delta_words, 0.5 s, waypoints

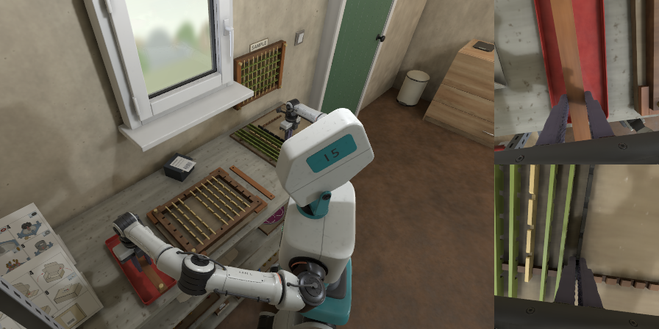R 267 1119 1355, 0 100 0, 71 0 71, 5. L -359 1036 527, 0 100 0, 71 0 71, 29. Base. Camera 1147, 2 69 72, 100 -2 0

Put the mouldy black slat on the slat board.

R down 1 open 13 L right 0 close 29 B500500500
